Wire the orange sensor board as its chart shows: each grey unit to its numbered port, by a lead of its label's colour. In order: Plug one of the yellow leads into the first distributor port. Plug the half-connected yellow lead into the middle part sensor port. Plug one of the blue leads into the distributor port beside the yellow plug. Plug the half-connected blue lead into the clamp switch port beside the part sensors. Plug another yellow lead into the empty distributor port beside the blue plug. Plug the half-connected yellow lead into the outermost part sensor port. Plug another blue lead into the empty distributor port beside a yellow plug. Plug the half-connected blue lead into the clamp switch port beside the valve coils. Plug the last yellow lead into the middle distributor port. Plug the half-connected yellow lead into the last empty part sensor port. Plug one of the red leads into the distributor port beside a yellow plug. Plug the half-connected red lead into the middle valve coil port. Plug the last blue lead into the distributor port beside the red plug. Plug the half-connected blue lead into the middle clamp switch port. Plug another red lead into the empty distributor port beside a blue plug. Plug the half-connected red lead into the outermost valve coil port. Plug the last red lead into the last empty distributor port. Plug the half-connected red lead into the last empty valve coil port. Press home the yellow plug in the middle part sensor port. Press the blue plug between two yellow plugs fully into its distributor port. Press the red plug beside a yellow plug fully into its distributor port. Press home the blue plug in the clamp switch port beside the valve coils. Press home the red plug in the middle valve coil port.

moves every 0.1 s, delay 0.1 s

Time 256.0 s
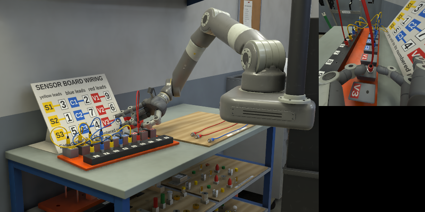C511 R480606681443550434424500565025t500474657i530616664m500522660r470618663e559497677

R503492503i500506495r500505496
R506483507
R509473512503500497500
R511467516508500493500
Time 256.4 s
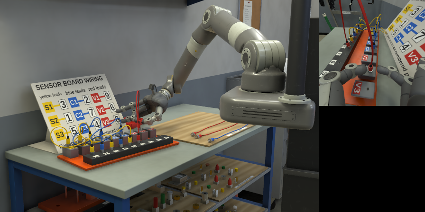C511 R481601683443550435424500566024t500475657i530624657m500523661r470624658e560494676

R510464520516500486500e500449475
R510463524523500480500r500502498e498443466
R512462525527502476500e495441458
R515463525528507474500e487444449
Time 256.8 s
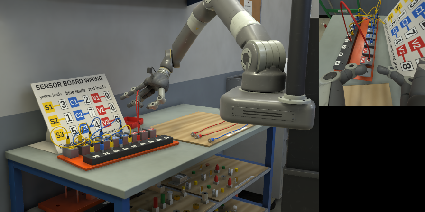C511 R487586693458577453425500566024t500475657i530624657m500523661r470623659e561474666

R520471518523517476500e485452447
R525482509516528480500
R530494500509536486500
R532503494505540491500
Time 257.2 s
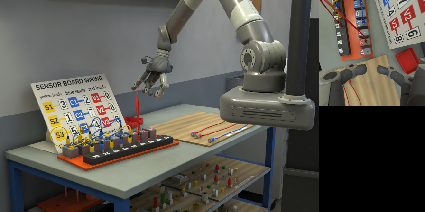C511 R497576700478597488451500587024t500475657i530624657m500523661r470623659e556453645

R535510489503543492500
R536513486501543493500
R537515483500543493500
R539516482499543492500
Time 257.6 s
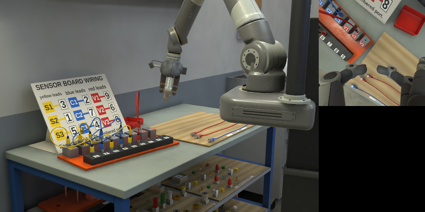C511 R512581695485599502513500599024t500475657i530624657m500523661r470623659e555444631

R541518480497543492500
R542520479496543493500
R543521479495543493500
R543521478493543494500
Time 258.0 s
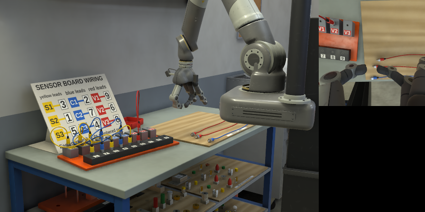C511 R531588687498600503572500570024t500475657i530624657m500523661r470623659e551443625

R542521478493543495500
R541520479493543496500
R537518481493542498500
R533517483493542499500
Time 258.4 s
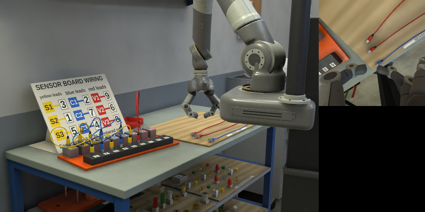C511 R549597677502600492599499510024t500475657i530624657m500523661r470623659e547446627

R525514486494540500500
R517511490495536500500
R509506494497527500500
R503503497499517500500
